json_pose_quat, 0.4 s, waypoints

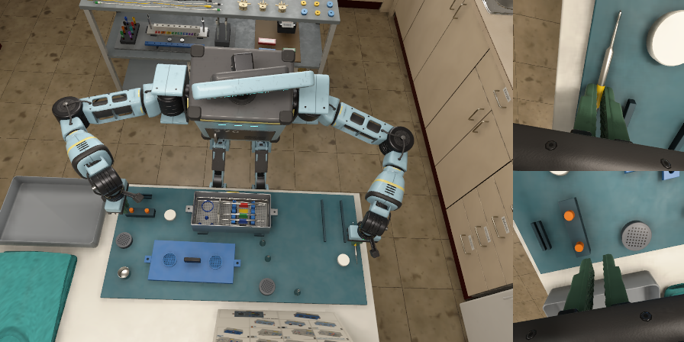R 407 -396 165, 1 0 -100, 100 0 1, 12. L 457 469 22, 1 -1 -100, -2 -100 1, 7. Base. Camera 892 14 1358, -48 4 -88, -2 100 5
{"right": {"position": [0.407, -0.396, 0.165], "rotation": [0.004, 0.707, 0.707, 0.002], "gripper": 0.012}, "left": {"position": [0.457, 0.469, 0.022], "rotation": [0.004, 1.000, -0.011, 0.003], "gripper": 0.007}, "base": [0.000, 0.000, 0.000]}

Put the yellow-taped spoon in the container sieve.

{"left": {"position": [0.456, 0.464, 0.045], "rotation": [0.004, 0.999, -0.033, 0.003], "gripper": 0.000}}
